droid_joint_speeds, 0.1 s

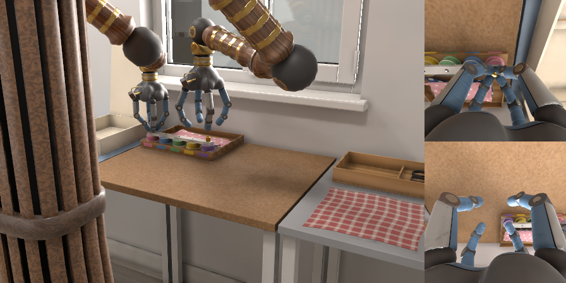R joints 50 46 -100 118 46 -102 21, 508 -94 178, 0 0 -100, 71 71 0, 80, tips 0 -50 179, 50 0 179, 0 50 179, -49 0 179. L joints -56 50 97 91 -50 -85 -85, 645 221 85, 0 0 -100, -71 71 0, 11, tips 0 14 178, 14 0 177, 0 -17 178, -16 -1 178. Torso joints 503. Base. Camera -700 -824 560, 82 48 -30, 50 -87 0

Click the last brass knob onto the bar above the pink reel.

[0.00, 0.00, 0.00, -0.01, 0.00, 0.00, 0.00, 0.59, 0.000, 0.000, 0.000, 0.000, 0.000, 0.000, 0.000, 0.000, 0.000, 0.000, 0.000, 0.000, 0.01, 0.00, -0.01, -0.04, -0.01, 0.01, 0.03, 1.00, 0.000, 0.000, 0.000, 0.000, 0.000, 0.000, 0.000, 0.000, 0.000, 0.000, 0.000, 0.000, 0.000, 0.000, 0.000, 0.00]
